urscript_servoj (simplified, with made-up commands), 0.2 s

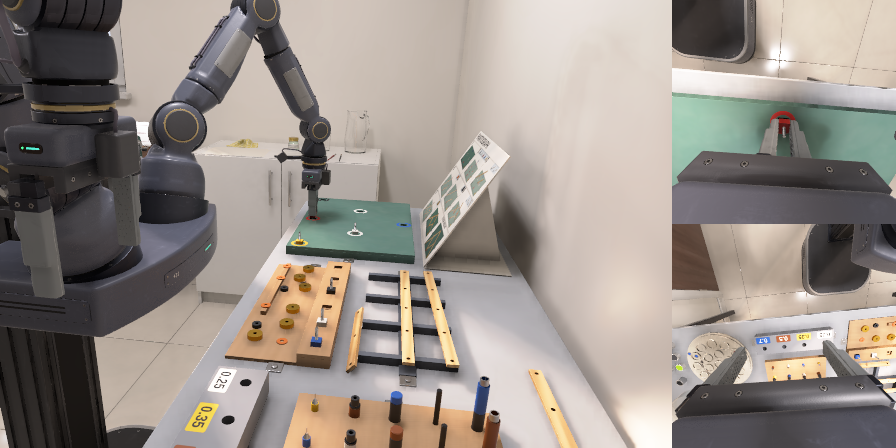R joints 16 -10 -15 113 -21 67 -25, 268 -420 255, 0 0 -100, 0 100 0, 110. L joints 33 26 -14 112 -17 30 -30, 317 463 45, 0 0 -100, -2 100 0, 15. Torso joints 530. Base. Camera 538 -801 430, -12 94 -31, 99 13 4
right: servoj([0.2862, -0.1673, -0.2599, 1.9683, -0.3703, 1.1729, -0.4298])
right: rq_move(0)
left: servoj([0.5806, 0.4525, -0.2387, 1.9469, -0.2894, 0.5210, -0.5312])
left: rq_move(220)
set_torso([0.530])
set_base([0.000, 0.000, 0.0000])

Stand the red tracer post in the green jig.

left: servoj([0.5801, 0.4514, -0.2386, 1.9474, -0.2896, 0.5207, -0.5309])
left: rq_move(255)
set_base([0.000, 0.000, 0.0001])
